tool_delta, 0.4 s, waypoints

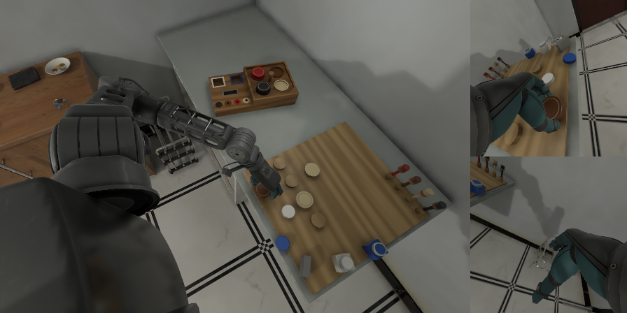R 342 573 -440, 0 100 0, 95 0 31, 96, tips 15 -12 123, 21 106 124, 4 106 125, -13 107 122. L 98 704 217, 0 100 -1, -85 1 53, 51, tips 15 -13 124, 24 -79 126, 6 -79 125, -10 -43 56. Base. Head 72 64. Camera 1501, 0 90 44, 100 0 0

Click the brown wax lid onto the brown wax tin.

Rt500500500i500500500m500500500r500500500 L500500506500500500498t500501500i500500500m500500500r500500500 B500500500 E499500
